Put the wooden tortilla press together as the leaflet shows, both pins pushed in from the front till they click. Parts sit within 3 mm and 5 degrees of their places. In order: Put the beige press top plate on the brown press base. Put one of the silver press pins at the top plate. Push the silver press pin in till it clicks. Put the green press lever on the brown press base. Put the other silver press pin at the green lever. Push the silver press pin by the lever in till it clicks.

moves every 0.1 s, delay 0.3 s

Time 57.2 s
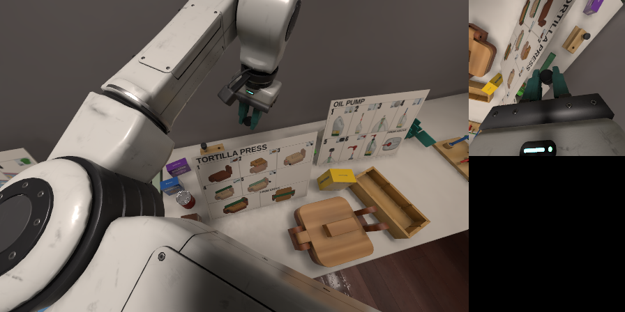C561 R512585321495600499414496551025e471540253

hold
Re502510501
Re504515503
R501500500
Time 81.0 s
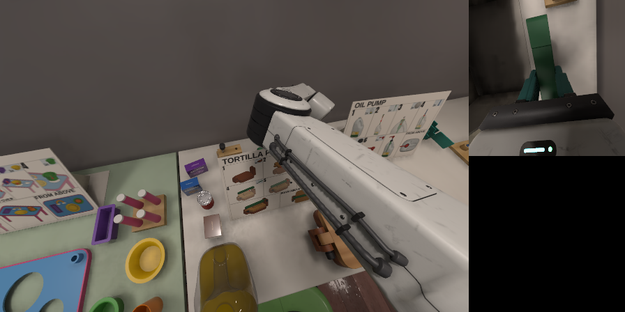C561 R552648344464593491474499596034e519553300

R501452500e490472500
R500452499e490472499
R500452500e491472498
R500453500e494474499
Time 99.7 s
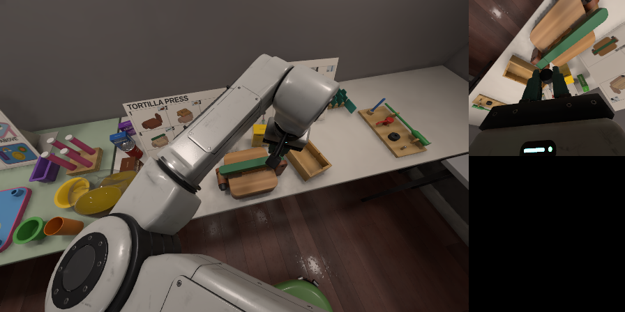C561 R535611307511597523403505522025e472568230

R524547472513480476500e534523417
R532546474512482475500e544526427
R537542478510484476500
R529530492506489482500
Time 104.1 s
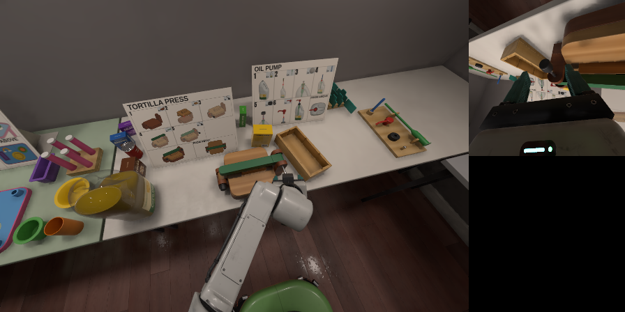C561 R551640302525578557403520516079e485587204

R501497506495527525500
R501497506494528525500
R500497506493529523500
R501497506492530522500
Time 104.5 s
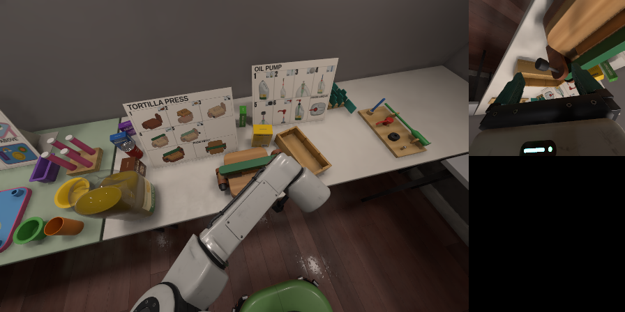C561 R551638305513588546416485553094e477577228

R501498507491529520500
R501499508491527517500
R501501508493520512500
R501503506495513508500
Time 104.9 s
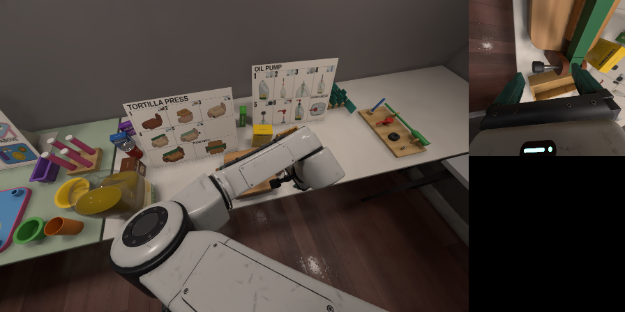C561 R552637307500595532455471584094e478563255

hold
R500501501
R500500500500500500500
hold
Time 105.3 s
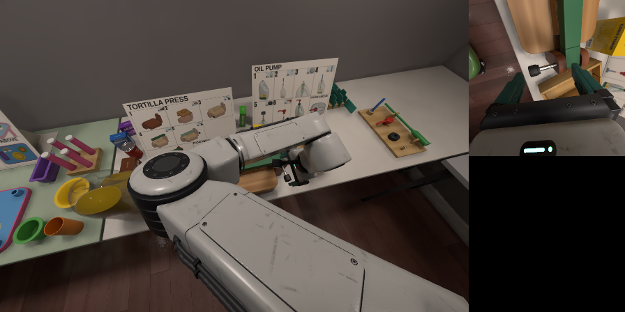C561 R552638310494597525478474594094e482557266

R500500500
R499505502
R499511503
R499512503
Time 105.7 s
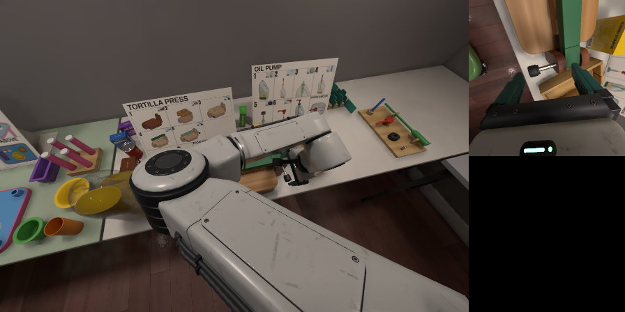C561 R552638310494597525478474594094e482557266

R500511503
R500509503
R500507502500500500488
hold
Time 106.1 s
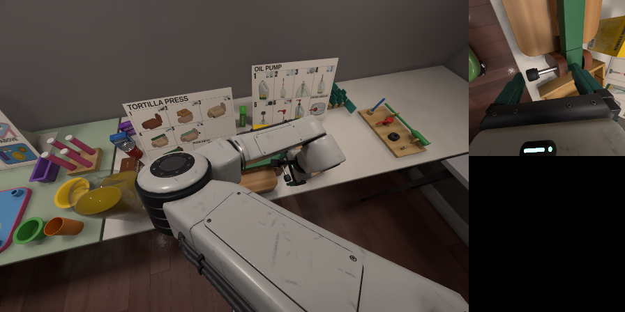C561 R552643311494597525478474594094e483560266

R500500500500500500480
R499498502
R499498504500500500478
R499498505
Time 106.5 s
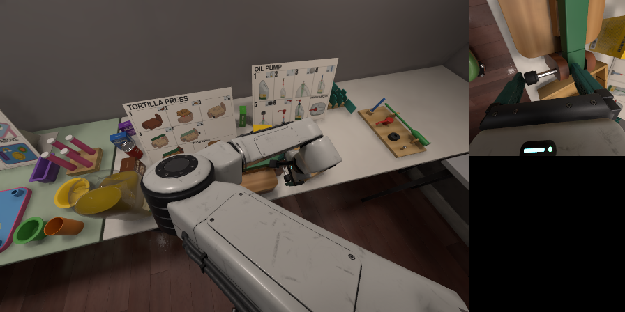C561 R552645312494597525478474594088e483561266

R499499503500500500483
R499499503
R499499502500500500487
R499499503
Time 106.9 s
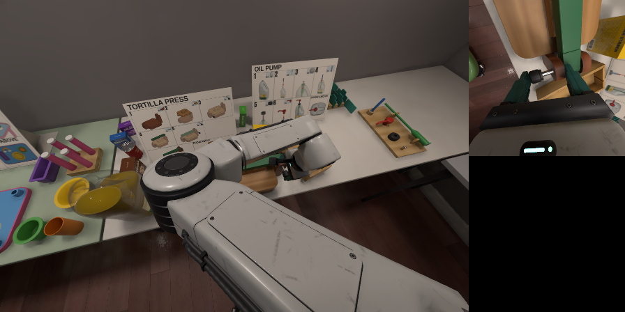C561 R551644314494597525478474594062e483560267

R499499502
hold
hold
R499499503500499500487
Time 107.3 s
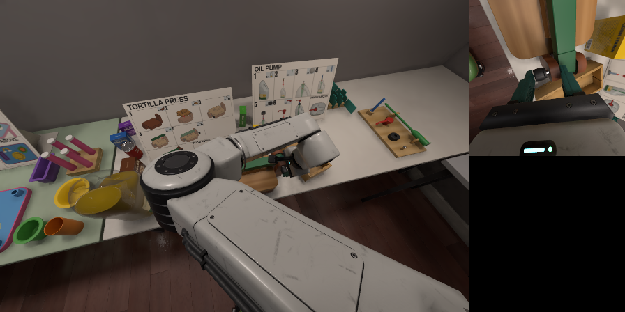C561 R551644315494597525478474594051e483559267

R499499504
hold
hold
hold
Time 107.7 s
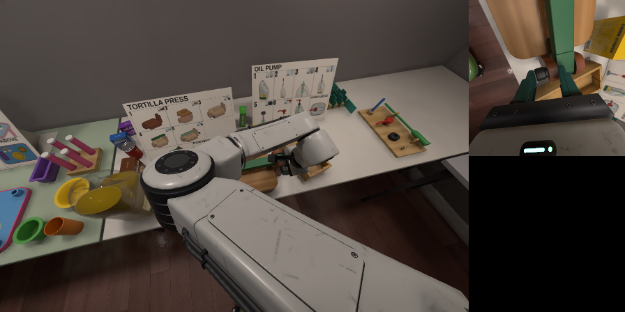C561 R551644316494597525478474594045e483559268

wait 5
R499499502501500500510
R499499502501500500509
hold
hold
R500500500
hold
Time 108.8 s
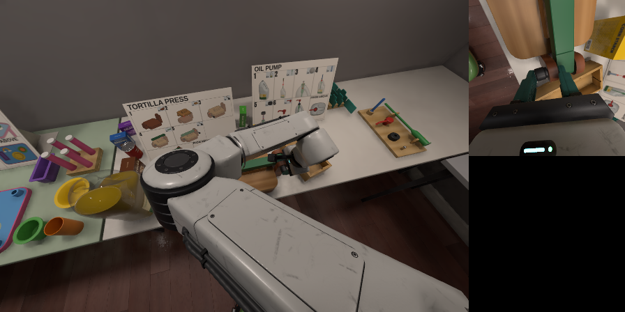C561 R550643317494597525478474594052e483559267

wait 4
R501500499
hold
hold
hold
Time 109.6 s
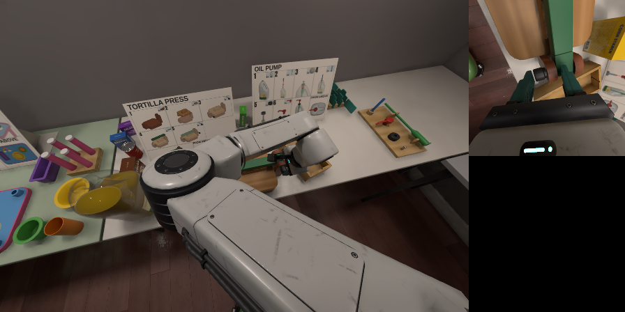C561 R550644317494597525478474594054e483559267

R501490498
R501480495500500500540
R501471490
R502467485
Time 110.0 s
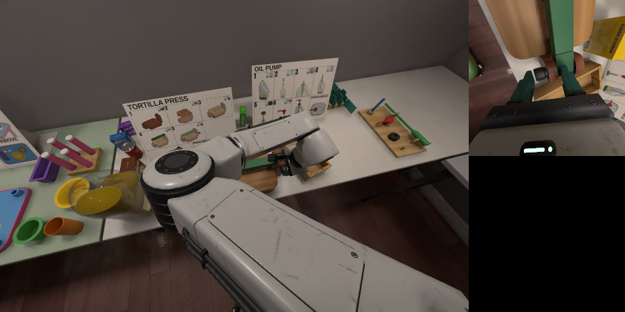C561 R551642316494597525478474594054e483559267

R502465479
R501467475e491480495
R501471477
R501478483
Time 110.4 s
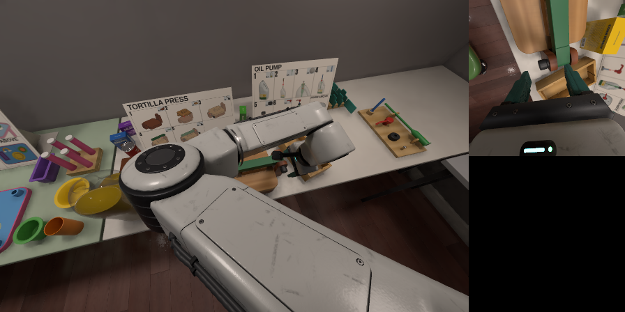C561 R551629310494596526478474594076e480552266

R500487490
R500494496
hold
R501499499
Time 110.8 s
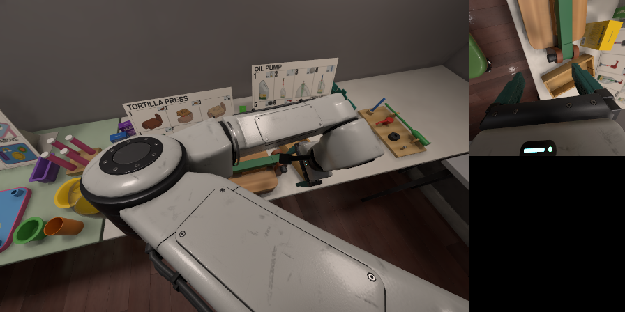C561 R552619303494596526478474594094e477546264

hold
hold
hold
hold
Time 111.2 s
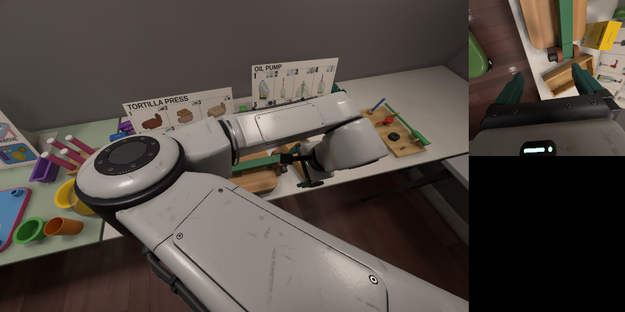C561 R552619302494597525478474594094e477546264

hold
R500500500
hold
hold
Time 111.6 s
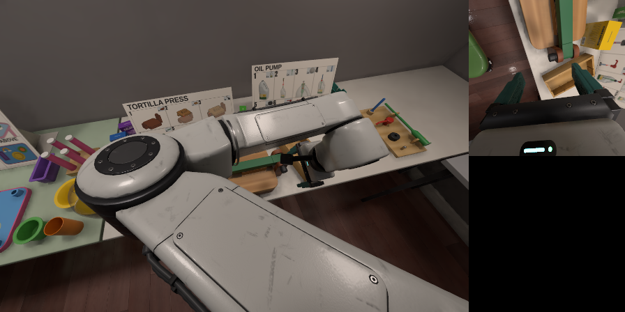C561 R552619302494597525478474594094e477546264

hold
hold
hold
hold
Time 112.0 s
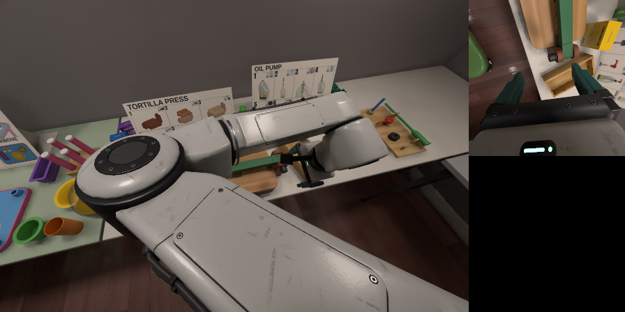C561 R552619302494597525478474594094e477546264

done
